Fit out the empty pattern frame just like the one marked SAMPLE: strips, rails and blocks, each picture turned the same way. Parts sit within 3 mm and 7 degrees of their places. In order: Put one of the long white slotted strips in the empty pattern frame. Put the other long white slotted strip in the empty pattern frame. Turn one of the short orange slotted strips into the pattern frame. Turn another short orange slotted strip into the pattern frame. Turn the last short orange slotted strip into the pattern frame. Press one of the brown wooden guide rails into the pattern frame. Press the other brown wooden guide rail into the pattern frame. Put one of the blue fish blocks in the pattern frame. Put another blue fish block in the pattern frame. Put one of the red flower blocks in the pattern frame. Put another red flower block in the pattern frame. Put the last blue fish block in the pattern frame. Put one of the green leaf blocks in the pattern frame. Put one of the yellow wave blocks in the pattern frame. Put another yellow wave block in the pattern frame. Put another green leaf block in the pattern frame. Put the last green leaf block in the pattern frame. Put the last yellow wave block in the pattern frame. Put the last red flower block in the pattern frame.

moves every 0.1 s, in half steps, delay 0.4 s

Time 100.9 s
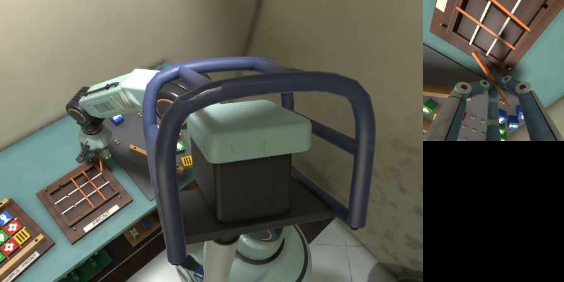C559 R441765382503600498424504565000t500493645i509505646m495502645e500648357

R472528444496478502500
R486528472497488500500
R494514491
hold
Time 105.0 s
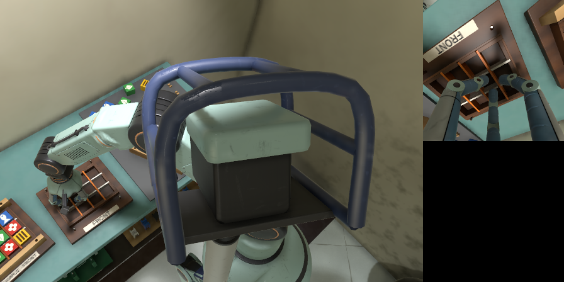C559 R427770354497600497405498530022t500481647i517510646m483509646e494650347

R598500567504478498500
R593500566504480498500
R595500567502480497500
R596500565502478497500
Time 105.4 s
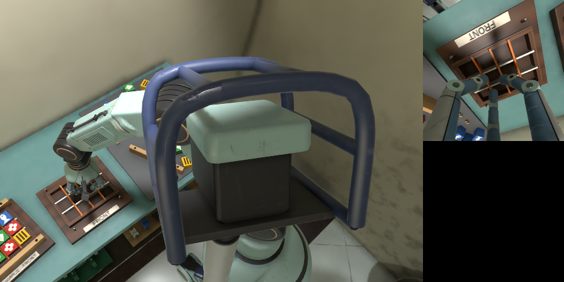C559 R445766366497600497401498517023t500481647i517510646m483510646e506642351

R593502563502480497500
R584506559502482497500
R560516543502486497500
R538522526502492497500
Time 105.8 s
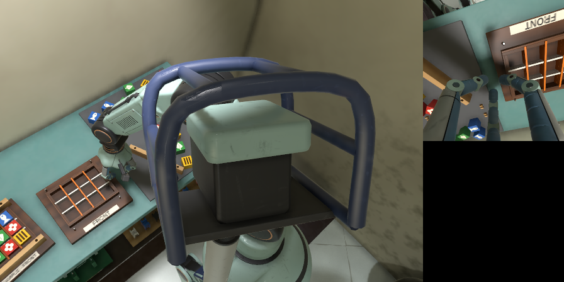C559 R464766378498600498400498503023t500481647i517510646m483510646e516636356

R516514512
hold
hold
hold
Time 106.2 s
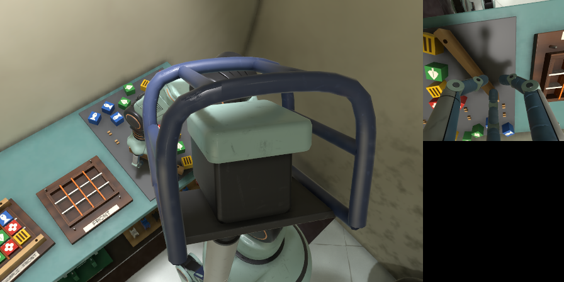C559 R480768388499600499400499491023t500481647i517510646m483510646e521635360

R514496508500498500500t500493500i505503500m494503500
R527494518
R531498521500498500500t500495500
R528506519
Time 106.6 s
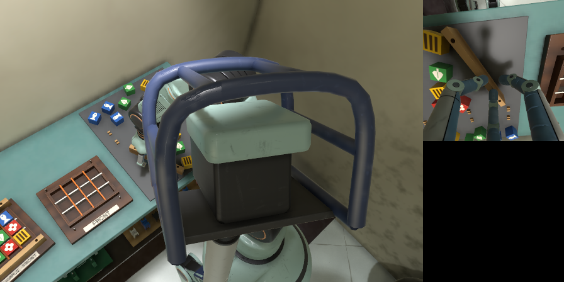C559 R481769389500600500400500490023t500481647i517510646m483510646e521636360

R519506512500498500500
hold
hold
hold
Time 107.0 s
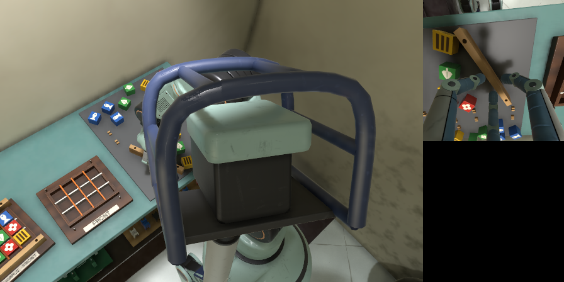C559 R487769393500600500401500489035t500474647i522513646m478512646e524635361

R498510499
R498522499
R498528499
R498526499
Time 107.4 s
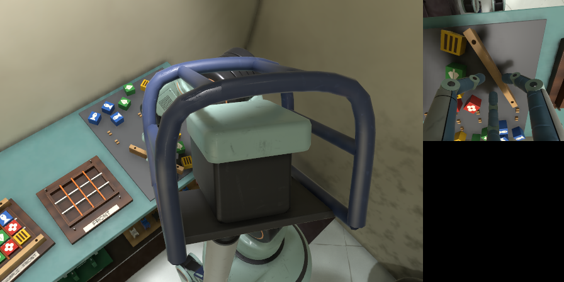C559 R488770393500600500401500488036t500474647i522513646m477513646e524635362

R500520500
R501514498
hold
hold
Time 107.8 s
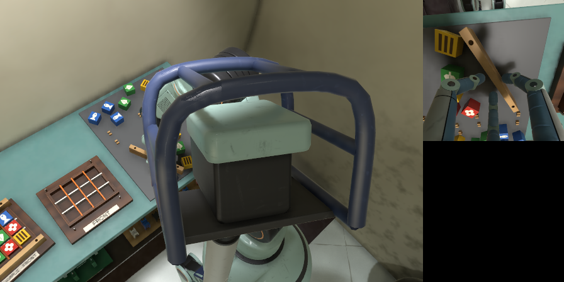C559 R488775393500600500401500488036t500474647i522513646m477513646e521637364

hold
Rt500512500i490494500m510495500
hold
Rt500512500i490494500m511494500
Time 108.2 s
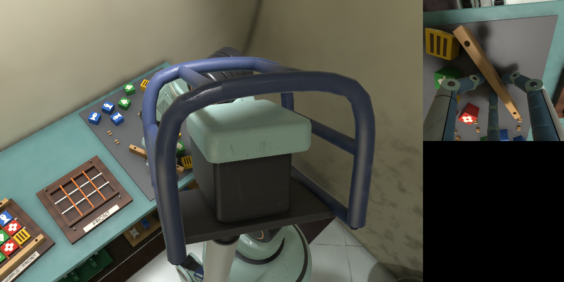C559 R488776393500600500401500488036t500474647i522513646m477513646e520638365

Rt500501499i497498498m502499499
Rt500503497i493496495m504498497
Rt500506495i488493492m507497494
Ri489493493m508498495
R500496500t500507497i488492494m508499497
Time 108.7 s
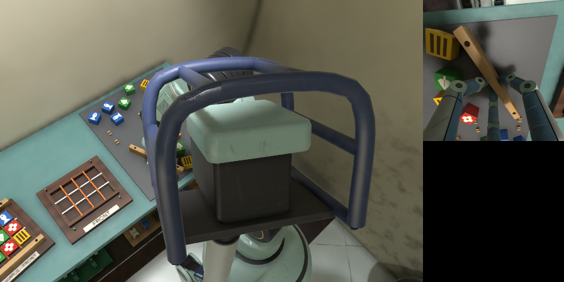C559 R488776393500600500401500488018t500484648i516509648m486507647e520638365

R500482500i489492495m507501499
R500460500
R490446490500494500500t500505498i489491494m507502498
R475442471500480500500
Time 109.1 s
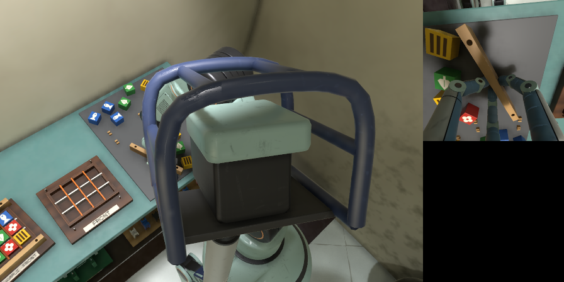C559 R488776393500600500401500488014t500486645i515509646m487505644e520638365

R454454445501464498500
R435476420500448500500
R423494409500440500500
R418500403500436500500
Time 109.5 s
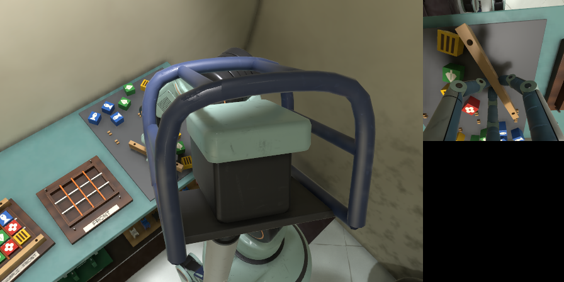C559 R485766390500600500402500481014t500487645i516509647m488505645e525633359

R418500403498436499500i488491493m506503498
R420500404497438500500
R421504405497438500500
R426506409499440502500
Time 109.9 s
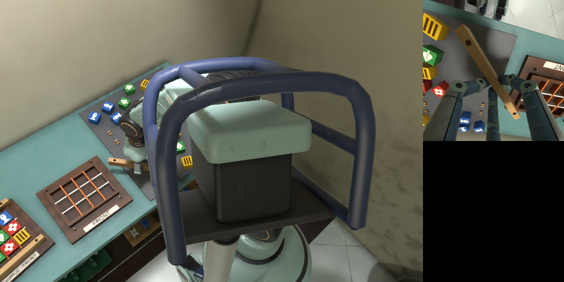C559 R469763372500600501419501442014t500487645i516509647m489505645e520633351

R436514422499450502500t500505498i487493494m506497497
R456526449499466502500
R478526473499482502500
R493514490
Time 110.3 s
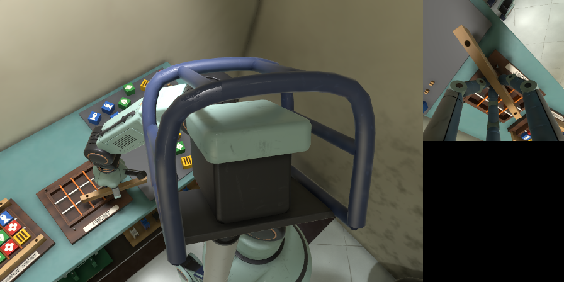C559 R454763354501600501449501414014t500487645i516509647m489506645e510637344

R498502499499498502500i489491494m507501497
hold
hold
R499504504490494490500
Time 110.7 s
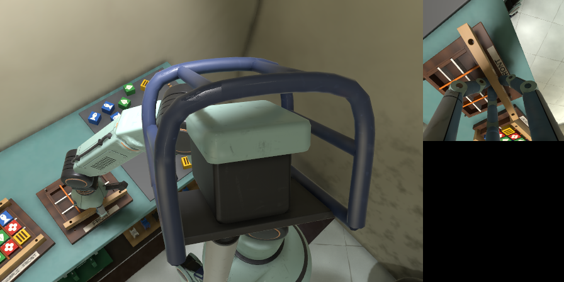C559 R446768345500600501469501405013t500487645i515510647m489503644e504640342

R498506506482486484500
R496506505488488489500m506502498
R499506502495496496500
R501508498
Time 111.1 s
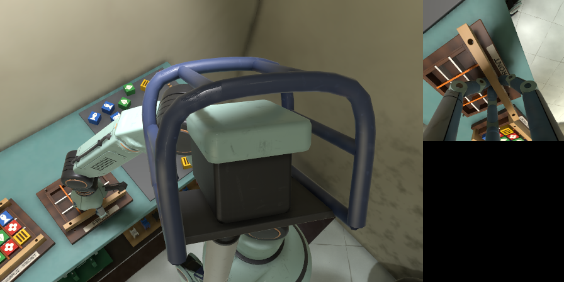C559 R446768345503600498471498404012t500487645i516509647m489503644e503641343

R501508498i489490493m507503498
R500508500
R500508500
R500510500
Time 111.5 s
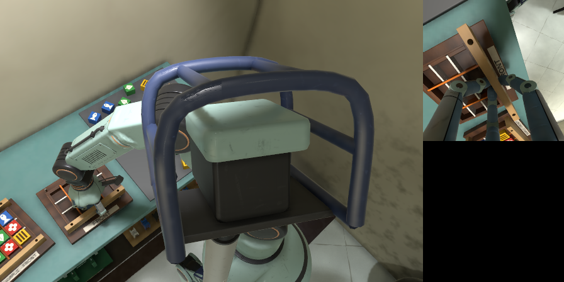C559 R446769345508599492476494403012t500487645i516509647m489503644e500644344

R500512500
R500514500
R500514500i488491494m505504499
hold
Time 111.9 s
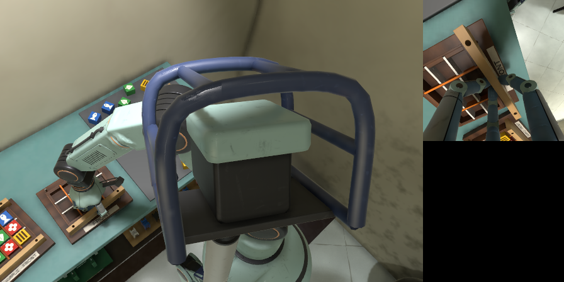C559 R446771345508599492476494403012t500488645i516509647m490504644e499645344

hold
hold
R501500498
R501494498
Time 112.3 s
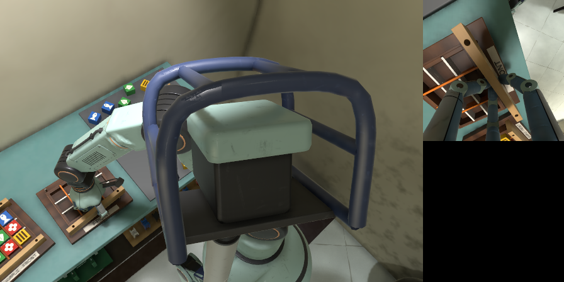C559 R445772345508599492476494403011t500489644i518508647m491504643e498645345

R501490498
R502484501i486494494m504499498
R502484501
R500486500
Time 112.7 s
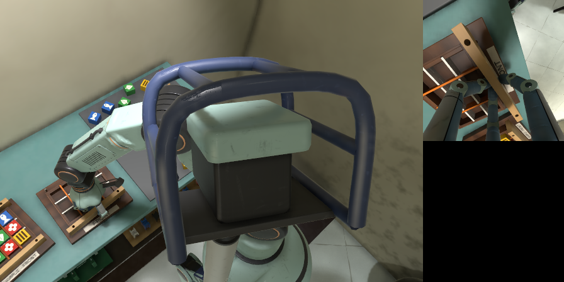C559 R446771345508599492476494403011t500489644i518508647m491504643e499645344

R498492499
hold
hold
Ri488492494m506502498
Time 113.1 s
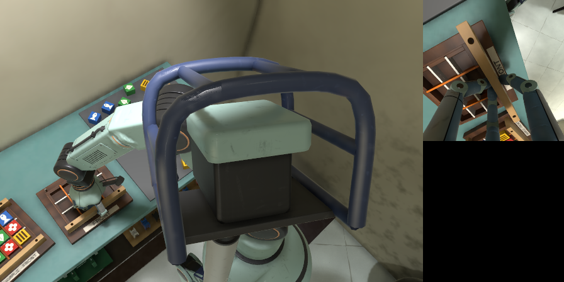C559 R446769345508599492476494403011t500489644i517509647m490503643e500644344

hold
R499508502500498497500
R499514502500494497500
R497514500
R500510500
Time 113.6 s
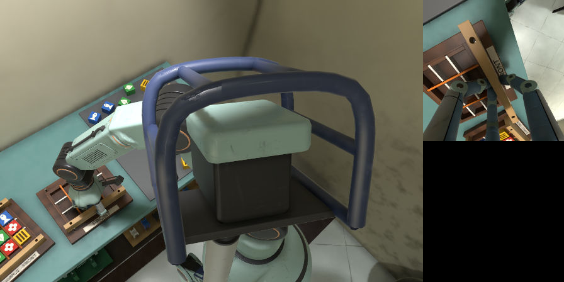C559 R446768345508599492476494403011t500489644i517509647m490503643e500643344

R501508498
R500508500i488491493m506502498
R500510500
R500510500
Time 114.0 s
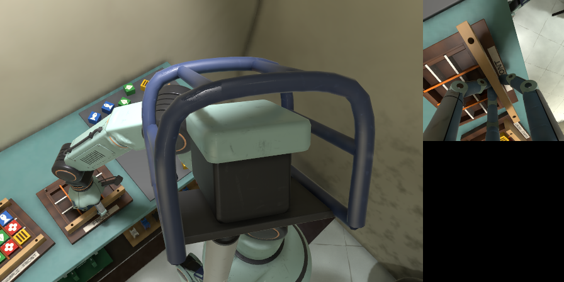C559 R445771345509599492478494403011t500489644i517509647m490503643e498645344

R500512500
R500512500
R500506500
hold
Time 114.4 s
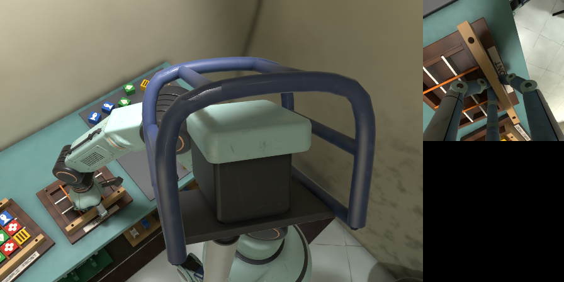C559 R445773345509599492478494403011t500489644i517509647m491503643e497646345

hold
R498498499i489490494m506504499
R498492499
R500488500
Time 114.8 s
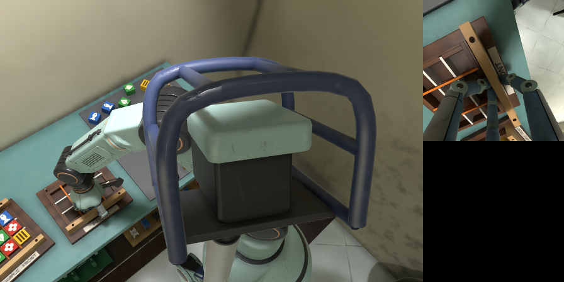C559 R446774345509599492478494403010t500489644i517509647m491503643e497647345

R500484500
R500484500
R500486500
R500492500i485495494m504499498
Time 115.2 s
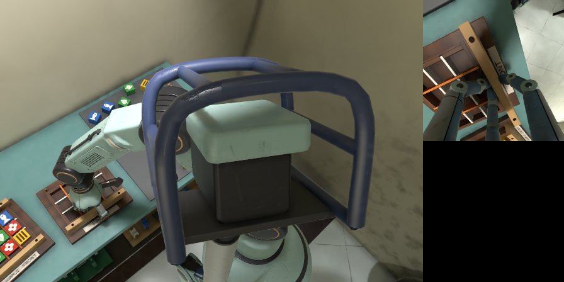C559 R445772345509599492478494403011t500489644i518508647m491503643e498646345

R500496500m503499498
hold
Ri487493494m505501498
hold
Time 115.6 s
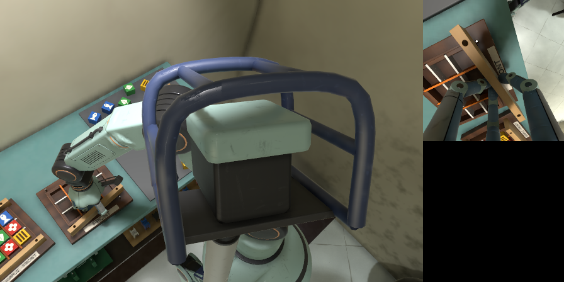C559 R445769345509599492478494403011t500489644i518508647m491503643e499645344

R500504500501500498500i489492494m506502498
R500508497502498497500
R500510497502498497500
R500508500
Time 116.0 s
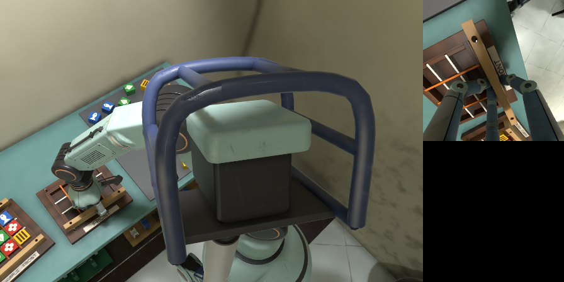C559 R445769345509599492478494403011t500489644i516509647m490502643e499644344

R499506502
R500508500i488491493m506503498
R500510500
R500512500
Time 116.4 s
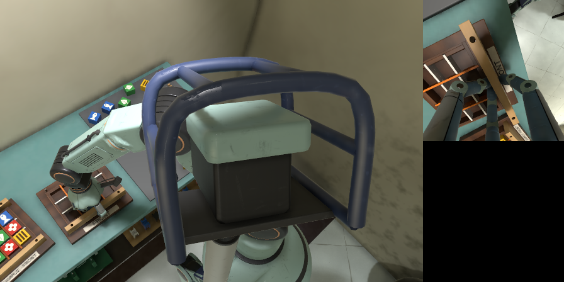C559 R445771345511599493479496402011t500489644i517509647m490502643e498646344

R500510500
R500508500
hold
R501506498
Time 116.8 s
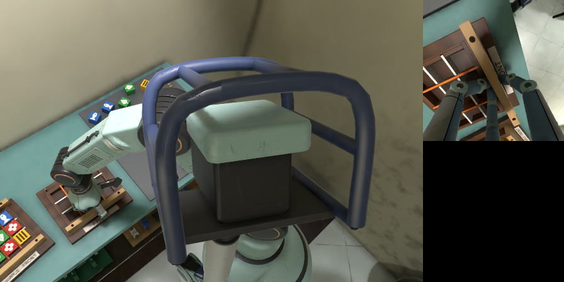C559 R445773345511599493479496402011t500489644i517508647m491502643e496647344

hold
hold
R501508498t500501500i494495497m503502499
R501510498t500501500i499500500m501500500
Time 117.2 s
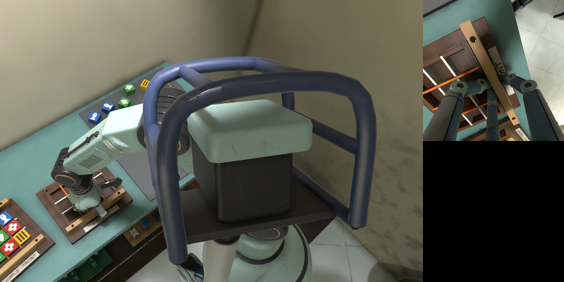C559 R445774345511599494479496402010t500490644i517509647m491502643e496647344

Rt500498500i502501500m498501500
R500510497t500495500i503501499m496502500
Rt500489502i505502499m491506502
R500502497t500485504i505503499m488509504
R500484500t500482506i502502500m486512505
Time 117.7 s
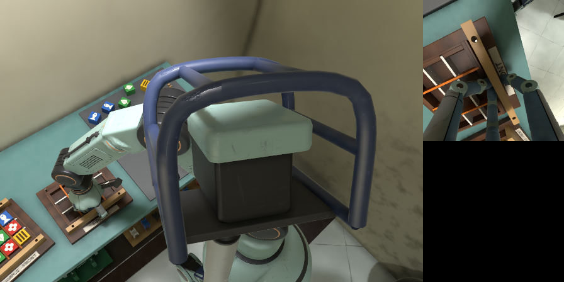C559 R445774345511599494479496402012t500490642i519511648m490502642e496647344

R504464505t500483505m486512505
R520452523500508500500t500494502i499500500m494506502
R542450544500516500500t500502500m501500501
R562468567503524500500t500505500m503497500
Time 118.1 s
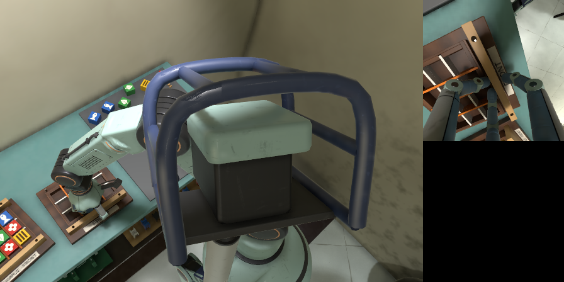C559 R445773345511599493479496402031t500477645i523513647m481510645e497647344

R573490583504530498500
R579498591506532499500t500502500
R579500591504530501500
R581500592504532501500
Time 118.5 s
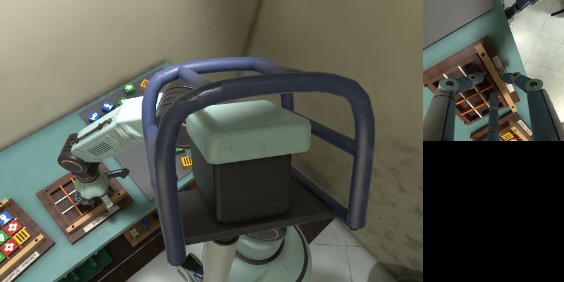C559 R454764353510599493468496405038t500473647i523513647m477514647e507639347

R579500591506532499500
R579500591506532499500
R581500589504532501500
R582500590504530501500
